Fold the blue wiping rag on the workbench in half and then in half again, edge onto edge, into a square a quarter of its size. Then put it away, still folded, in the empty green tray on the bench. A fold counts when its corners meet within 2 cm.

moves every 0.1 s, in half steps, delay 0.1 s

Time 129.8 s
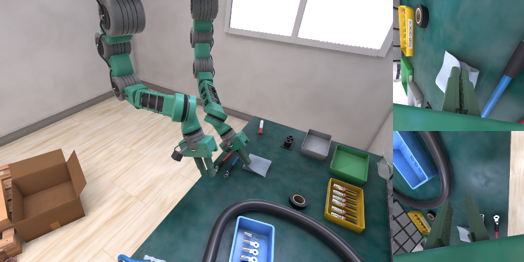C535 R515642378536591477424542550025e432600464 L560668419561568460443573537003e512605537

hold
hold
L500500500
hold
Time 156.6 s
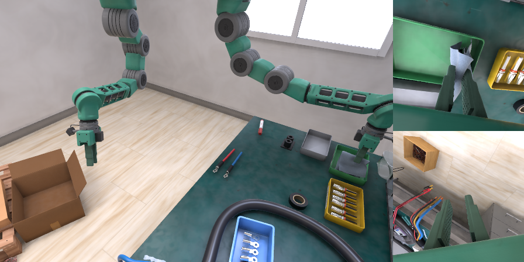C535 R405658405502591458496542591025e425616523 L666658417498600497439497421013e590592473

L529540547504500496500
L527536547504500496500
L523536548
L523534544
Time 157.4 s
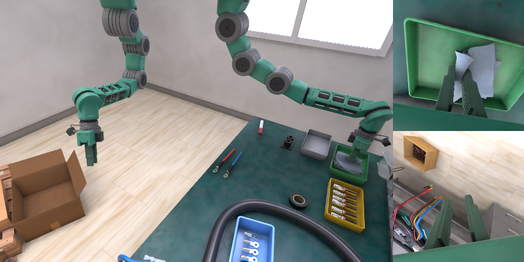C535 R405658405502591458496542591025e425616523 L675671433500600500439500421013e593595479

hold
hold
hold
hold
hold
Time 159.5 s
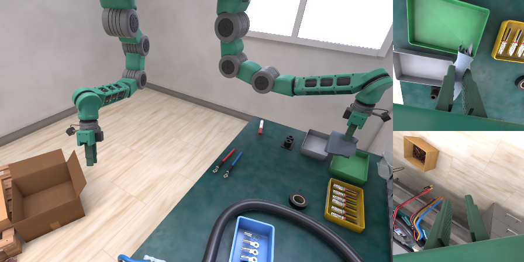C535 R405658405502591458496542591025e425616523 L653637426500600500439500421013e579596481

hold
hold
hold
hold
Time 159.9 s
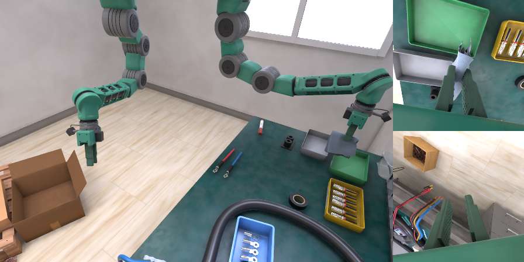C535 R405658405502591458496542591025e425616523 L653638426500600500439500421013e579596481

hold
B499499500
B495494500
B489486500
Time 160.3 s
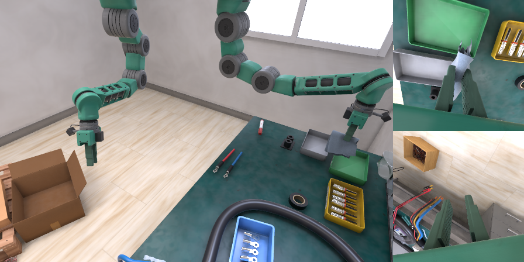C535 R405658405502591458496542591025e424616523 L653637426500600500439500421013e578596481

B482477500
B475469499
B470463499
B465457499
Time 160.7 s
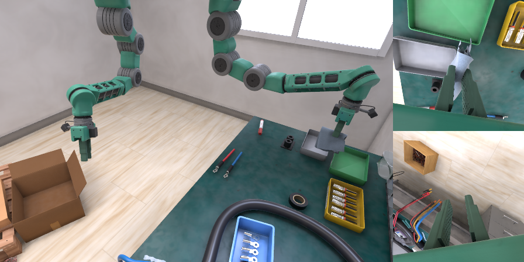C535 R393658415502591458496542591025e413616533 L641637435500600500439500421013e566596490

B461452499
B458448499
B456445499
B455443499
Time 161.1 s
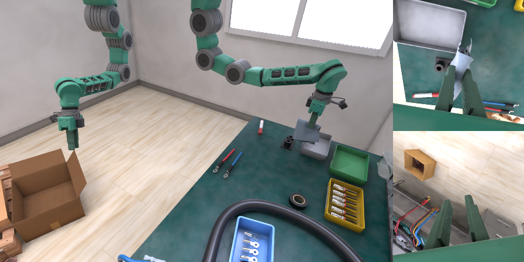C535 R372658432502591458496542591025e393616550 L620638452500600500439500421013e546596507

B454442499
B455444499
B457446500
B460450500
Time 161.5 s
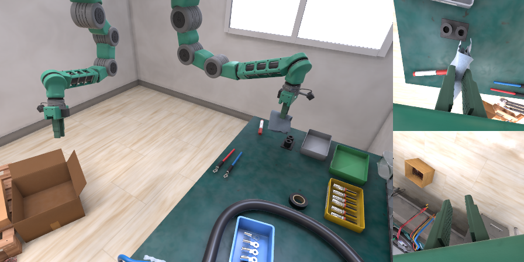C535 R349658451502591458496542591025e370616569 L597638471500600500439500421013e523596526

B464455499
B468461499
B473466499
B478473500
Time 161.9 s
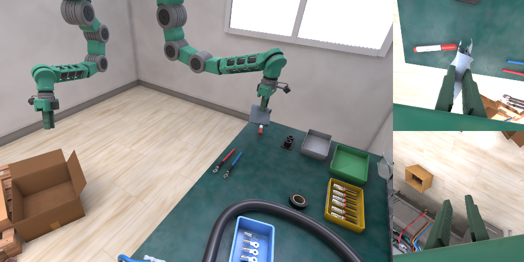C535 R332658465502591458496542591025e353616583 L580638484500600500439500421013e506596539

B485481500
B491489500
hold
hold
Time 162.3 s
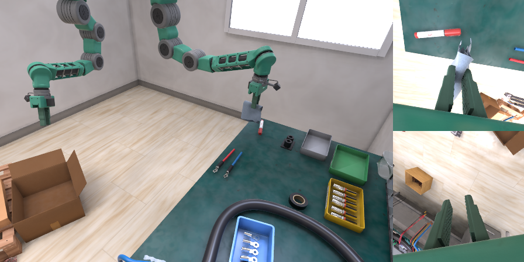C535 R326658470502591458496542591025e348616587 L575638489500600500439500421013e501596544

hold
hold
hold
hold
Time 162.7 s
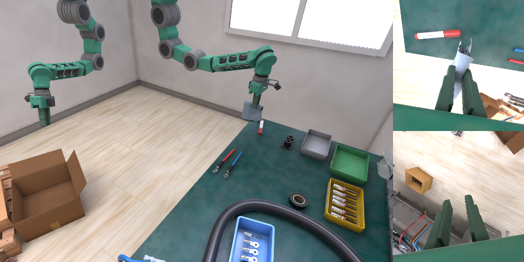C535 R327658470502591458496542591025e348616587 L575638488500600500439500421013e501596544

hold
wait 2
L486500483
L472500463
L453504441498500500500
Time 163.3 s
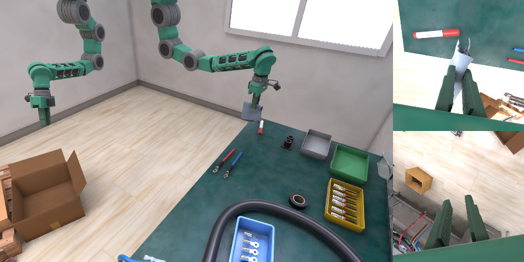C535 R327658470502591458496542591025e348616587 L573638485500600500439500421013e500596543

L446506429498500502500
L441510424498500502500
L443514424498500502500
L444524428
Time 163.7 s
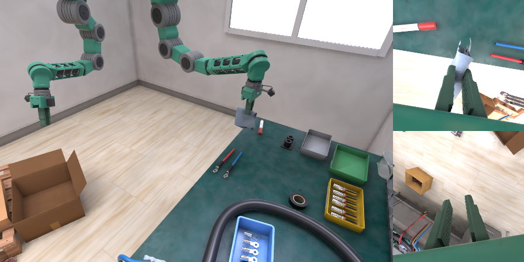C535 R327658470502591458496542591025e348616587 L561640471499600499439499421013e497597537

L449534435496498502500
L461544452
L477548470
L493548491
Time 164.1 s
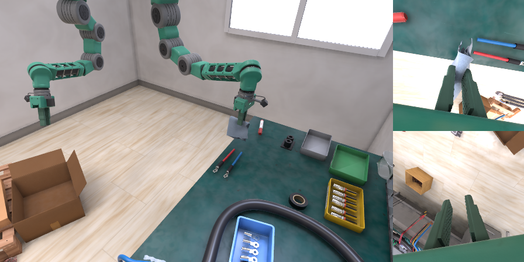C535 R327658470502591458496542591025e348616587 L553649460498600498439497421013e495599534

L503548506
L514542521500500498500
L520542532502500498500
L526540539504500498500
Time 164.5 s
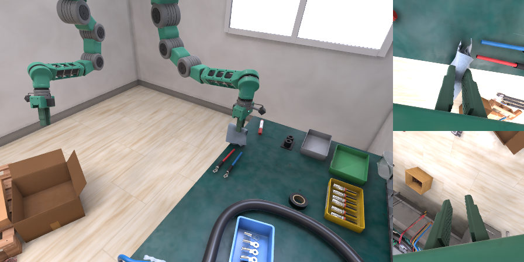C535 R327658470502591458496542591025e348616587 L555656464499600498439498421013e494602536

L529542545504500498500
L531540547
L531538547502500498500
L529536545
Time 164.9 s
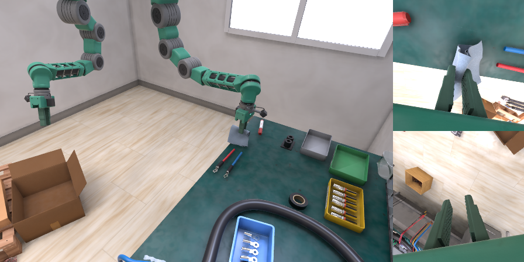C535 R327658470502591458496542591025e348616587 L561664473500600500439500421013e495605540

L526534539
L524530534
L519526528
L512520521
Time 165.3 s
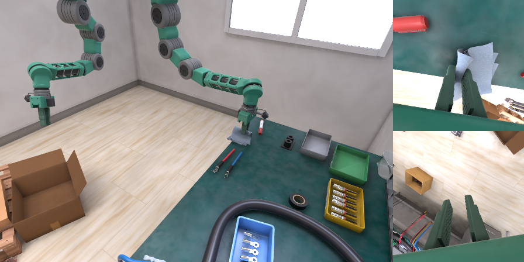C535 R327658470502591458496542591025e348616587 L566670480500600500439500421013e496607543

L507516513
hold
hold
hold
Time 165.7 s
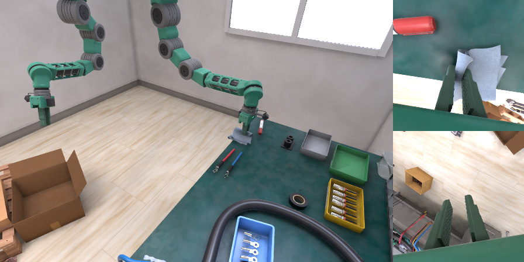C535 R327658470502591458496542591025e348616587 L567672481500600500439500421013e496608544

L500500500
hold
L500500500500500500510
L500500500500500500508
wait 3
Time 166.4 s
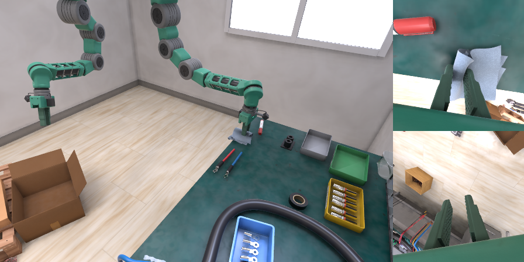C535 R327658470502591458496542591025e348616587 L567672481500600500439500421022e496608544

hold
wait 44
L502498504500500500512
L507494509
L509488511500500500518
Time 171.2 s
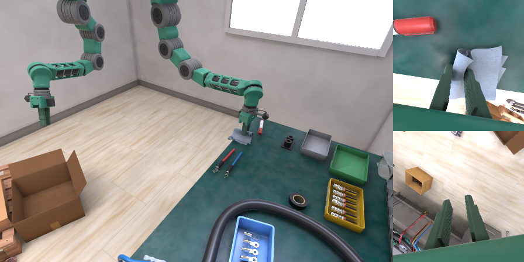C535 R327658470502591458496542591025e348616587 L568672483500600500439500421022e496608544

L509480511
L505468506
L502452504
L500438500
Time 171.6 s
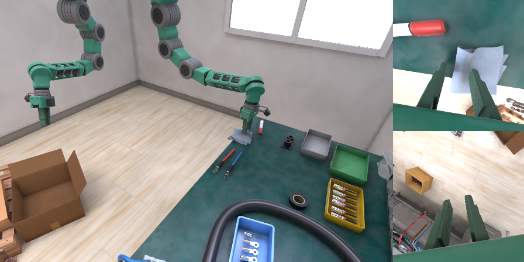C535 R327658470502591458496542591025e348616587 L569666484500600500439500421039e496607544

L500432498
L500444498
L500468498
hold
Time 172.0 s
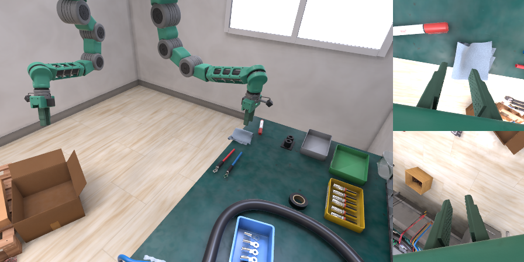C535 R327658470502591458496542591025e348616587 L569655483500600500439500421039e497604544

L498500500
hold
L498500496500500500460
L490504483
L480506464500498500500
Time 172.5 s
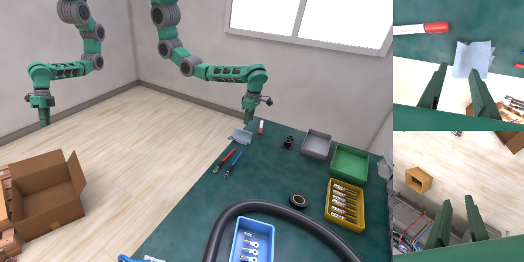C535 R327658470502591458496542591025e348616587 L568655483500600500439500421039e497604543

L468514443502496498500
L462522430502494498500
L460536428502494498500
L467546437502494498500
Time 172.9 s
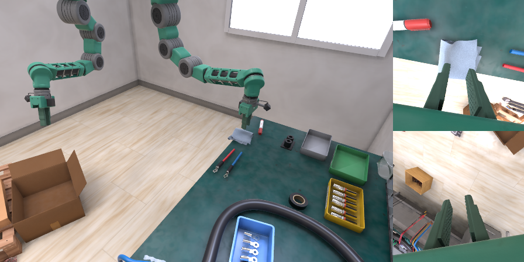C535 R327658470502591458496542591025e348616587 L562658472501600501442502419021e496603538

L475552454502494498500
L485552469
L493546487
L498542496500498500500
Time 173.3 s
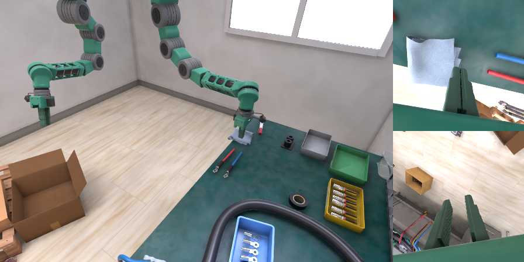C535 R327658470502591458496542591025e348616587 L557668463502600503444504417000e495604534

L500534500
L500526500
L500516500
L500510500
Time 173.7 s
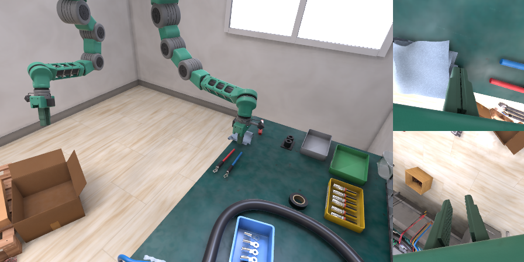C535 R327658470502591458496542591025e348616587 L557675463502600503445504417000e495605533

hold
hold
L502504500
L506504497
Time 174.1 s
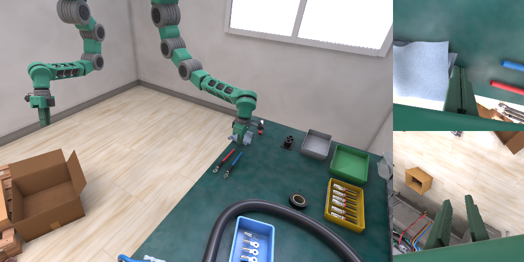C535 R327658470502591458496542591025e348616587 L557675463502600503445503417000e496605533

L511504495
L515504492
L517504490
L517504490
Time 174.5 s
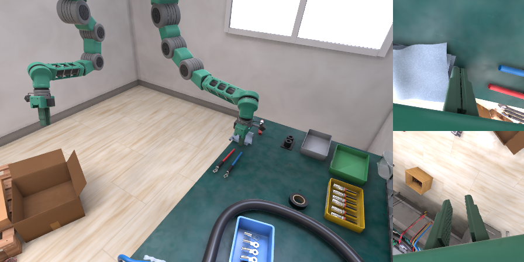C535 R327658470502591458496542591025e348616587 L560675461502600503445504416000e498603531

L515502492
L511502495
L506496497
L502486500
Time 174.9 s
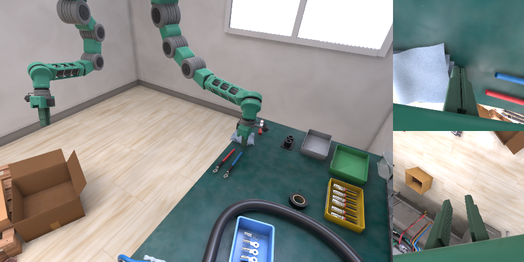C535 R327658470502591458496542591025e348616587 L562675460502600503445504417000e500601529

L502468500
L500454498
L500466498
L500486500
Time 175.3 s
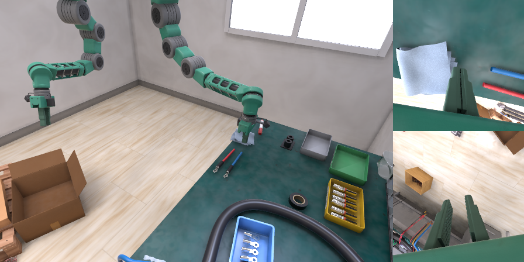C535 R327658470502591458496542591025e348616587 L562668460502600503445503417000e499600530

hold
hold
hold
hold
L500494500500510498530
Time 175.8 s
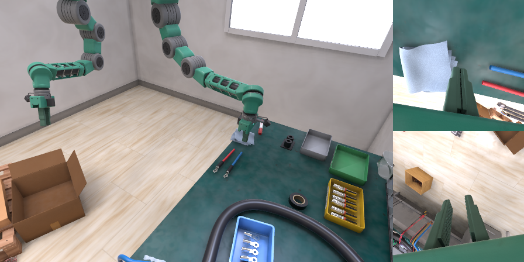C535 R327658470502591458496542591025e348616587 L562668460502600503445503417000e499600530

L500490500501518494500
L500484502501528492500
L499484506503532492500
L499480508503536490500
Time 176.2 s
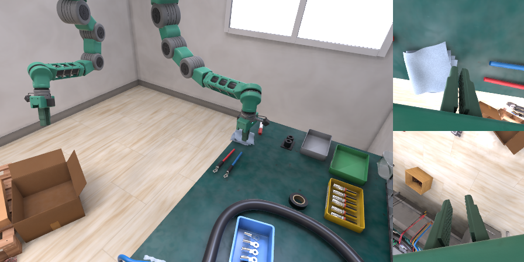C535 R327658470502591458496542591025e348616587 L562665460507600503432507427013e497601531

L497484508503538490500
L495486509503538490500
L493488511503536490500
L491488511501536490500
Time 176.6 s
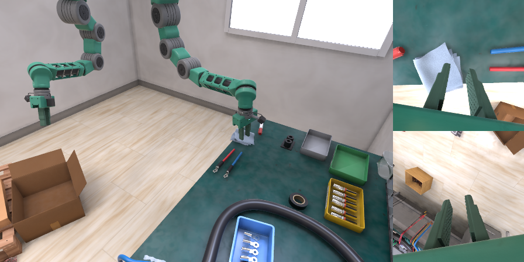C535 R327658470502591458496542591025e348616587 L561662462516599501415515449030e493604535

L491490513501536490500
L491490513503536490500
L491492513503538490500
L489494511503538490500
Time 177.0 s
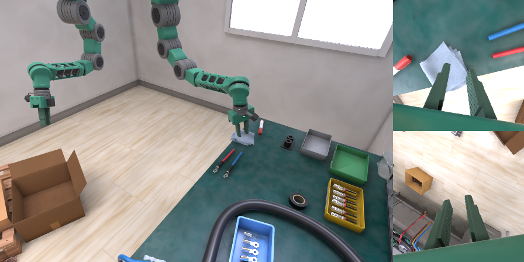C535 R327658470502591458496542591025e348616587 L560660465522597498407521470030e488608540

L489496513503536490500
L489496513503536490500
L489496513503536490500
L489498513503538490500
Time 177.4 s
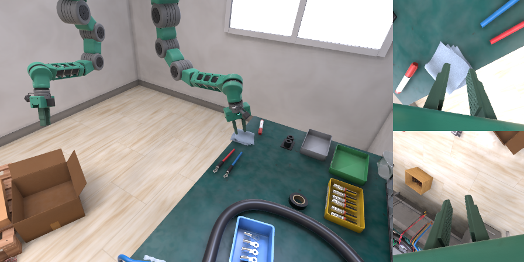C535 R327658470502591458496542591025e348616587 L557659467528596493404528494030e483611546

L489500513501538490500
L489502511501536490500
L487502511503536490500
L487502511503536490500
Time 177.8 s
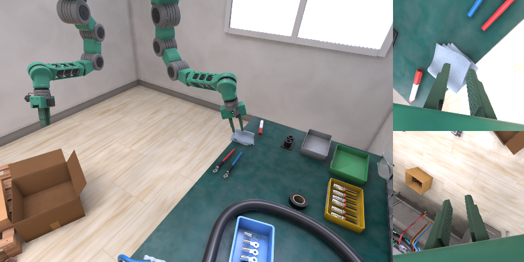C535 R327658470502591458496542591025e348616587 L555659470533594487408535519030e478614553

L487504511503538490500
L489508511503536490500
L491510509501534490500
L494512505501528492500
